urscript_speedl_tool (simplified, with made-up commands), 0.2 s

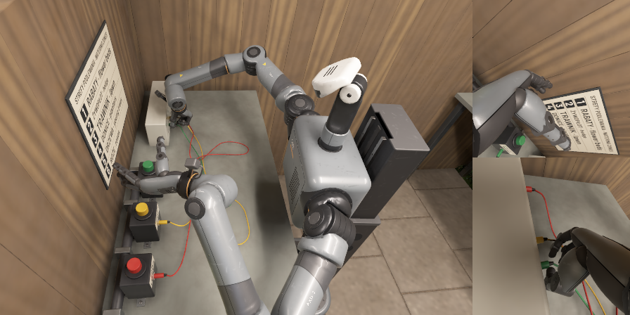R -221 887 999, -34 93 -14, 52 31 80, 8, tips 17 30 108, 26 65 109, 6 44 75, -13 41 66. L -199 516 470, -53 -8 84, 79 -39 47, 96, tips 17 13 122, 29 -106 123, 6 -107 125, -18 -107 121. Base. Camera 931, 5 73 68, 100 -6 0

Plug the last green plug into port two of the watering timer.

right: speedl(in_tool([-0.004, 0.001, -0.017, 0.00, 0.00, 0.00]), a=5)
right: rq_move(236)
right: set_thumb([0.000, 0.000, 0.000])
right: set_index([0.000, -0.005, 0.000])
right: set_middle([0.000, 0.000, 0.000])
right: set_ring([0.000, 0.000, 0.000])
left: speedl(in_tool([0.000, 0.000, 0.000, 0.00, 0.00, 0.00]), a=5)
left: rq_move(0)
left: set_thumb([0.000, 0.000, 0.000])
left: set_index([0.000, 0.000, 0.000])
left: set_middle([0.000, 0.000, 0.000])
left: set_ring([0.000, 0.000, 0.000])
set_base([0.001, 0.000, 0.00])
